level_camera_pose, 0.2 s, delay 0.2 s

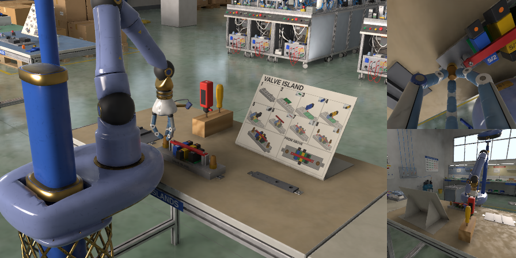R -105 639 1601, 0 100 1, -39 0 -92, 17, tips 0 -16 147, 16 9 147, -13 8 146. Base. Camera 716, 0 36 93, 100 0 0
R474660650500600501461500408017t500500500i500500500m500500500 B500500500

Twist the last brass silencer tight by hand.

R474659650499600500537500407019t500499500i501500499m498501500
